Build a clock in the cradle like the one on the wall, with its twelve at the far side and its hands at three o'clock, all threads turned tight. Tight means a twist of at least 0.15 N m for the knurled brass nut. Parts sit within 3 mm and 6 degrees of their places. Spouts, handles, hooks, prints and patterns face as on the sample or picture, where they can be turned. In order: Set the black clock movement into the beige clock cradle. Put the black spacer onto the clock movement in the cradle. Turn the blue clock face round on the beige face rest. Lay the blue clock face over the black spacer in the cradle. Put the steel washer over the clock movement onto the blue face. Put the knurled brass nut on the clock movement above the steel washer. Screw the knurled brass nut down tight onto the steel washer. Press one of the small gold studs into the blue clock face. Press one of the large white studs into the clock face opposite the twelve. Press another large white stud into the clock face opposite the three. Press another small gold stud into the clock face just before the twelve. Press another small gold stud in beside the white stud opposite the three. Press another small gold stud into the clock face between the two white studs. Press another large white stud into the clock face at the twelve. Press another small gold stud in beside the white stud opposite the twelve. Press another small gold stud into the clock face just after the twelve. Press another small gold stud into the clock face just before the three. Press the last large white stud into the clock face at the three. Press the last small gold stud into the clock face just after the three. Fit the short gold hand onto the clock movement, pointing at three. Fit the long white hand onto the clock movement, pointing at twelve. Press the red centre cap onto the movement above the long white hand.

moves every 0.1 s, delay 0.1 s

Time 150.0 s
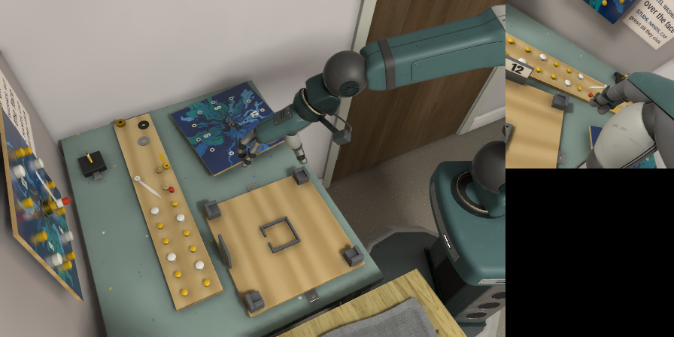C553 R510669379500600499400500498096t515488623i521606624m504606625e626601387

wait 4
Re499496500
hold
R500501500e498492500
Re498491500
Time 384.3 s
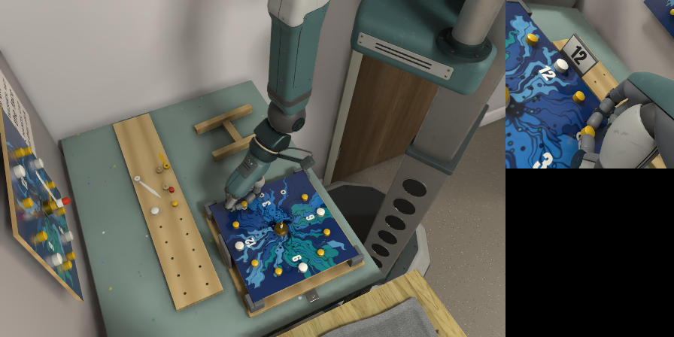C553 R494701371497600497421496439003t518535605i518560608m506544568e525562400

R500504500t500501500i500499500
Rt500499500i500501500
R500499500t500498500i500502500
R500497500t500498500
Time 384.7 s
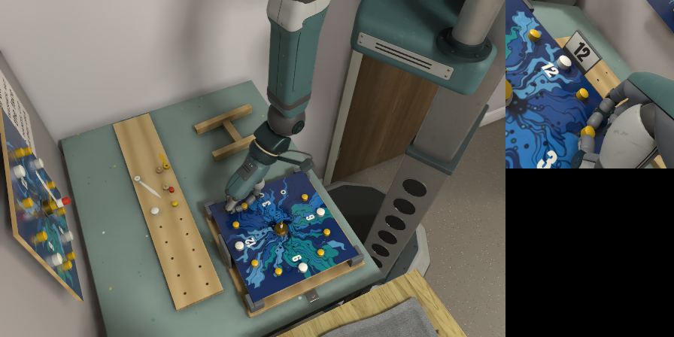C553 R494703372497600497421496439003t517534606i518561608m506544568e525564400

R500494500
R500492501t500504501i500495500m500500506
R499493501502500498500
R499495500503500496500
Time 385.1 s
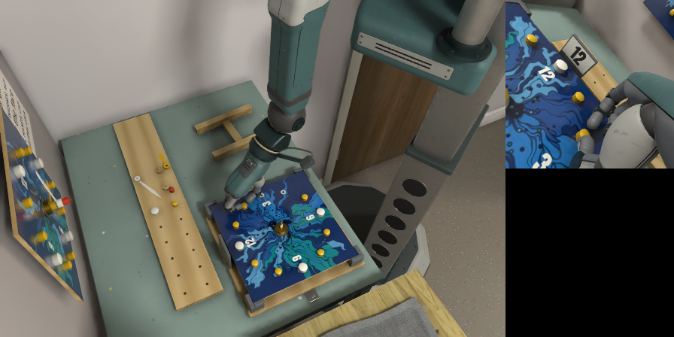C553 R494700372497600498421496439002t517534606i518560608m506543572e525562400

Rt500502500i500495500
Ri500495500
Rt500501500i501495500
Rt500502500i500496500
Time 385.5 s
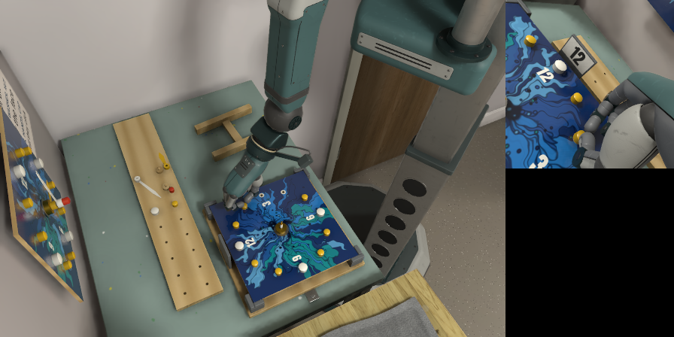C553 R494700372500600500421500439000t517537606i519554608m506544574e526560401

R499501500t500504500i500497500
R499505500t500504500
R500509500t500502499i500499499
R501510501t501502498i501497498m500500499
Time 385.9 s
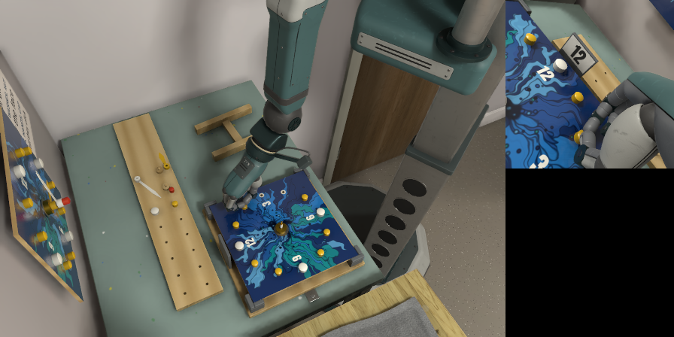C553 R494701371500600500421500439000t517540607i519551608m506544574e525561401

R501513501t501504497i501495497m500500497
R501512501t501507497i501492497
Rm500500497
Rt501508498m500500497
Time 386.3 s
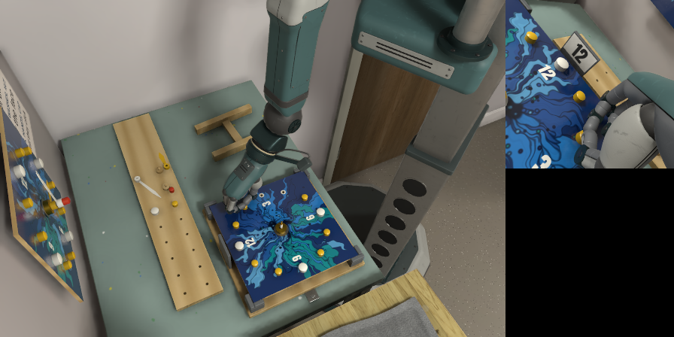C553 R494702371500600499421499439000t517540604i521550605m506544572e525562400

Rm500500497
R501509502
R501502502t501504500i498498500m500499500
R499494502t500498502i497504502m500500504
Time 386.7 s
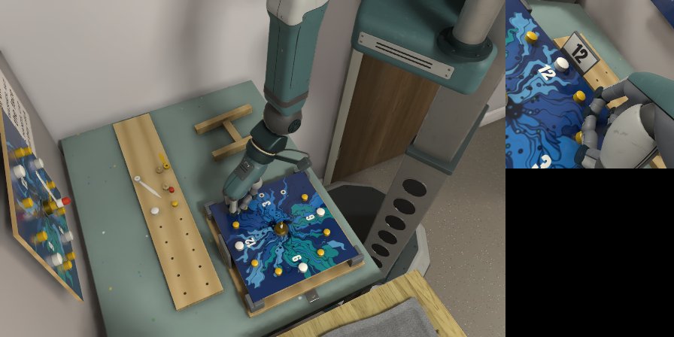C553 R494702371500600499421499439000t517540604i522549605m506544568e525562400

R490488502502498502500t500487502i497516502m500500506
R479485501502497504500i498517501
R466488501504496505500t500489502i498513501
R455492501505495506500t500495500
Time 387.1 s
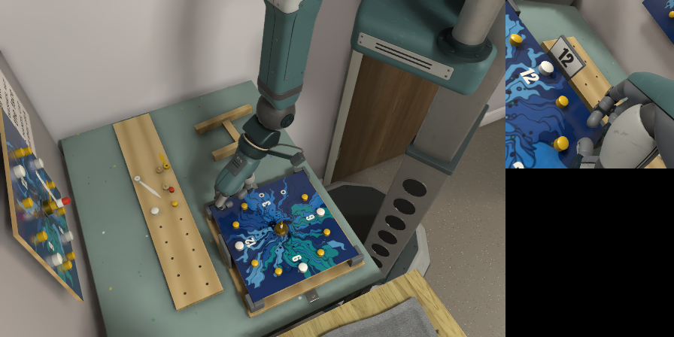C553 R488697372496600502422499437010t517529606i519565608m506544574e525559402

R450496502506495507500
R449500502506495508500
R449505502506494508500
R450509502506494507500
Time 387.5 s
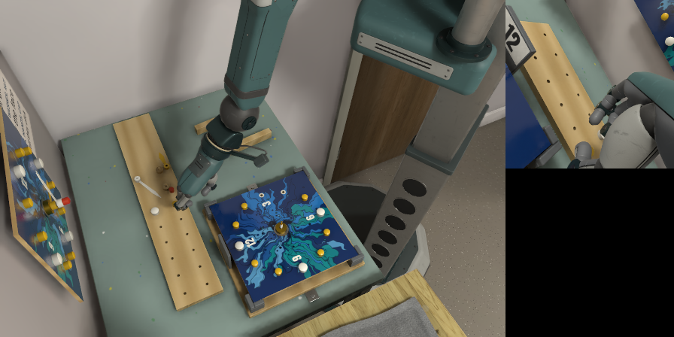C553 R466696372485598510428496430015t517526606i517568608m506544574e521562407

R452514502506494507500
R457518502505494507500
R469519502504496506500
R481518502503497504500
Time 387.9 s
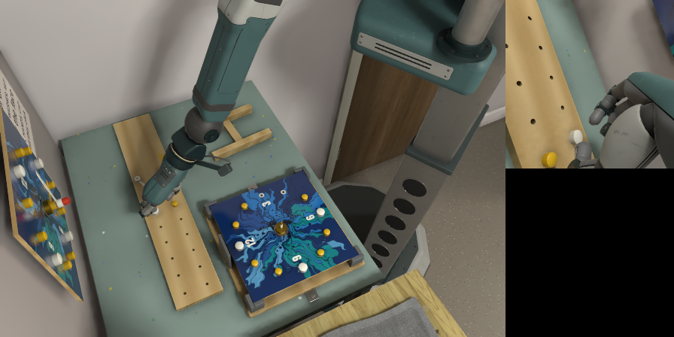C553 R446702372475595517435496424015t517526606i517568608m506544574e516575409

R491511501
hold
R500500500
hold
hold
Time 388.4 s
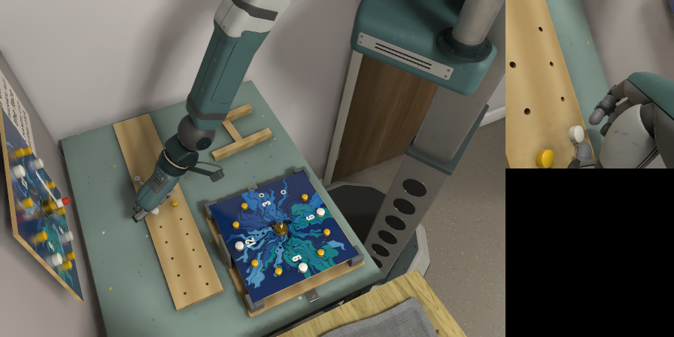C553 R442706373472594518436496423015t517526606i517568608m506544574e515582410

R501504500
R501508500t500502500i500499500
R500509500i500497499m500500499
R500508500t500503500i500498500m499500500
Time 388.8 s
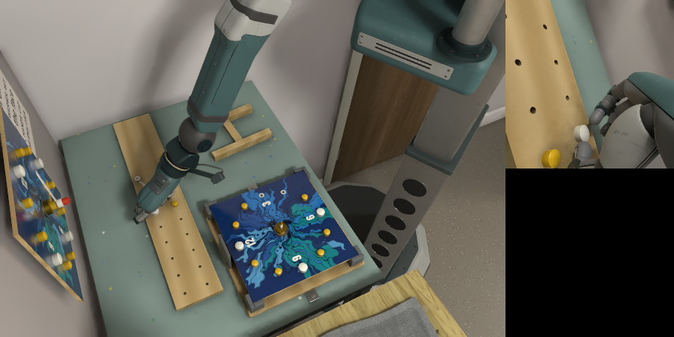C553 R442708373472594518436496423014t517527606i517567608m506544574e514584410

Ri500498499m500500499
Rt501503499i501496499m500500497
Rt501505498i501495498
Ri501495498m500500497
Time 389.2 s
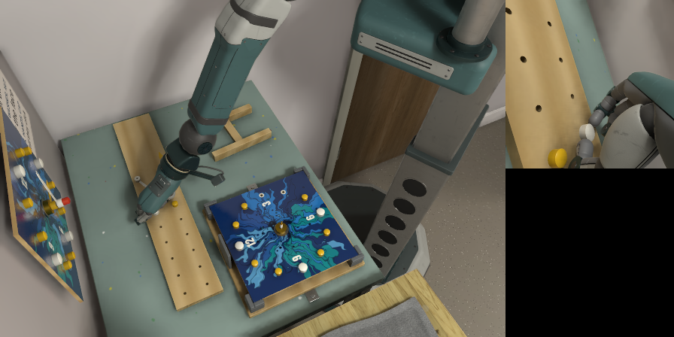C553 R442710373472594518436496423009t517530605i518563607m506544572e514586410

R500501500t501504499m500500497
Ri500498500m500500497
Rt501502500m500500497
Rt500501500m500500497
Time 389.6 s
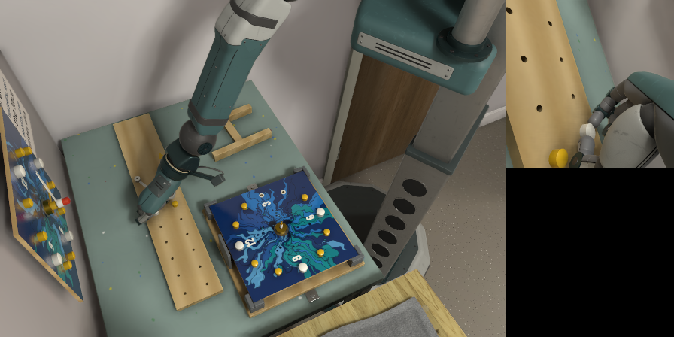C553 R442710373472594518436496423005t518532605i518562606m506544568e514586410

Rm500500497
Rt500502500i500497499m500500497
hold
Rm500501498
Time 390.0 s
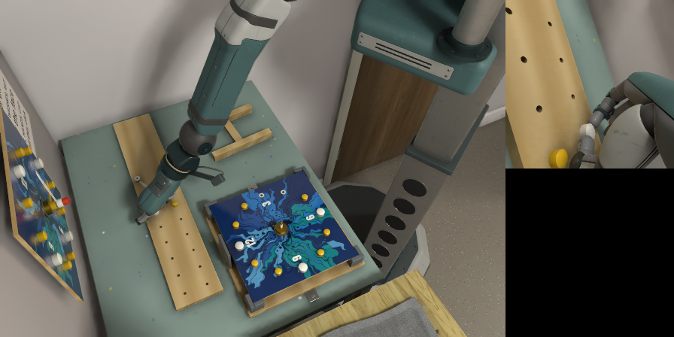C553 R442710372472594518436496423005t517533605i518562607m506544565e514586410

R500499500i501496499
R500497500i500497500
R500491500t500501500i500498500m500500501
R501485501m500500502
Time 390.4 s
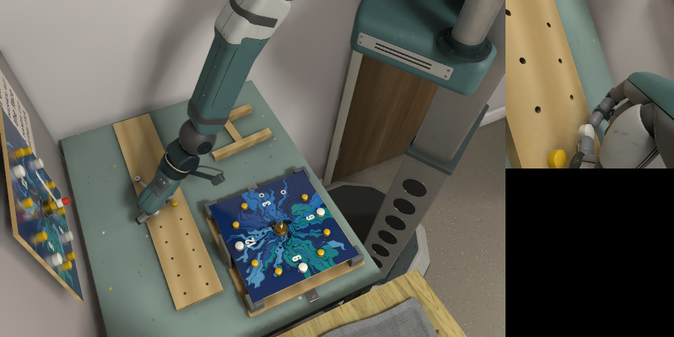C553 R442709372473594518436496423005t517533606i518561608m506545563e514585410

R509483502500499500500m500499503
R520484503m500499503
R532483503500498500500
R542483504500497500500
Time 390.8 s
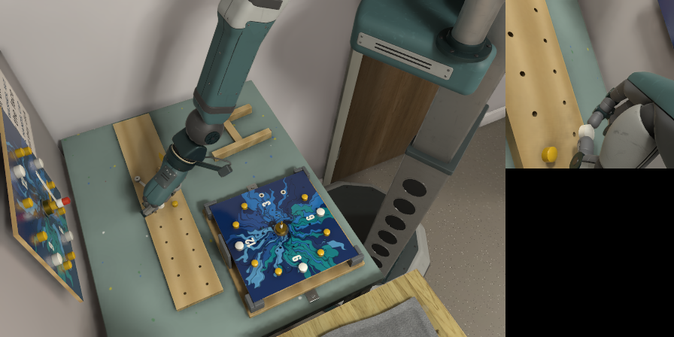C553 R448702373472594517437496422005t517532606i518562608m506544567e515577410

R547484505500496500500
R549487505500496500500t500501499m500500501
R549490505500496499500
R550492505500496499500m500500501
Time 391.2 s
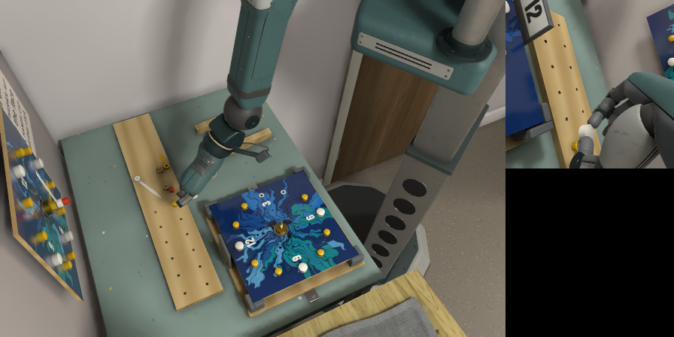C553 R468695376470594516442495419005t517532606i518562608m506543567e520563407

R550494505500495499500m500500501
R550497505501495500500
R549503505501494500500
R546509504500495500500
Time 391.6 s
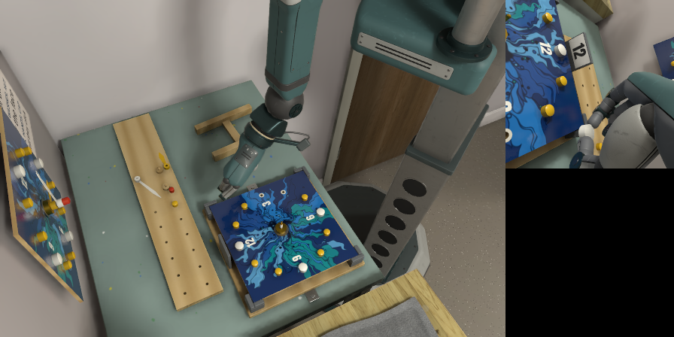C553 R490693378469594514448496415005t517532606i518562608m506543568e525556404

R535513503500496499500
R522513502500497499500
R511509501
hold
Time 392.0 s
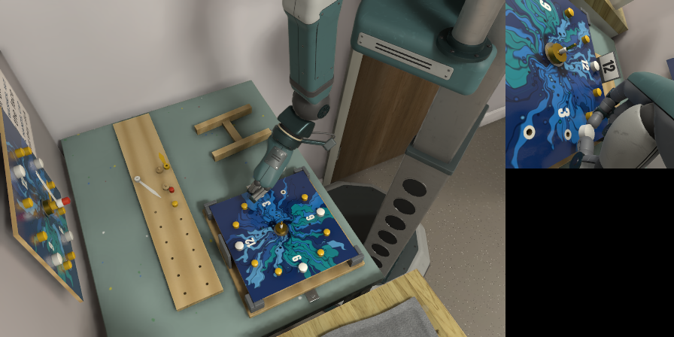C553 R503698380469594512453496412005t517532606i518562608m506543568e527560399

R501501500500500500500
R500500500
hold
R500504499
R500508499
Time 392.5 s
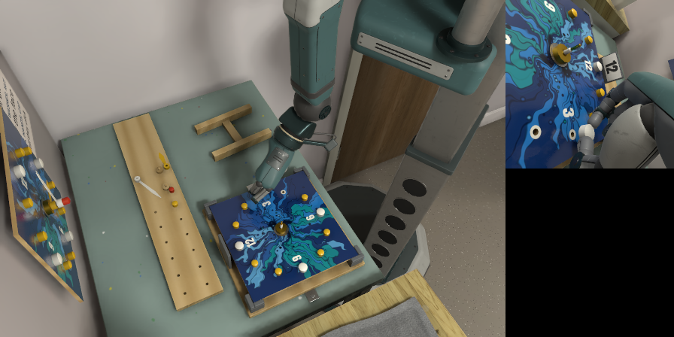C553 R503699380469594512453496412005t517532606i518562608m506543568e527561399

R500508500
R500507500i500499499
Rt500501500i500499500
R500502500t500499500i500501500
